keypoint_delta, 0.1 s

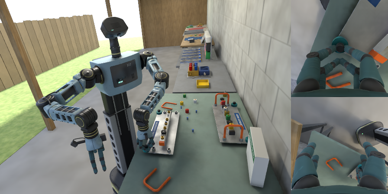R -282 577 626, 1 100 0, -26 0 97, 112, tips 18 -65 131, 19 65 131, -19 65 131, -19 -65 131. L -82 713 828, 0 100 -1, 96 0 28, 14, tips 19 16 130, 19 -14 130, -19 -4 128, -19 6 128. Base. Camera 1607, -5 43 90, 99 12 0

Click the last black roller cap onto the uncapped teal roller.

R500500500t500501500i500499500m500500500r500500500 L500502500504500501495500499t500502500i500498500m500498500r500502500 B500500500
